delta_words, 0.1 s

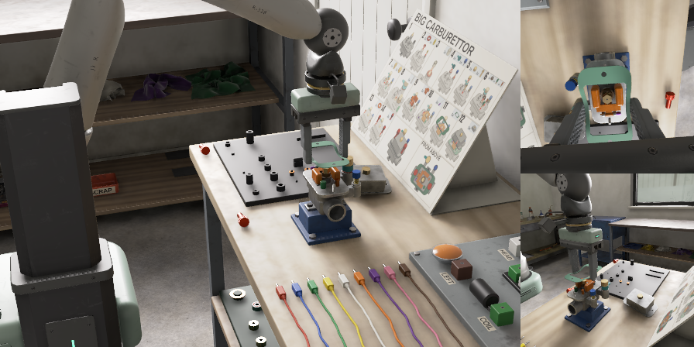R 94 650 1396, 0 100 0, -96 0 -27, 56. Camera 1649, -2 44 90, 100 3 0

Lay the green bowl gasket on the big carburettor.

R down 5 tipaway 0 close 1
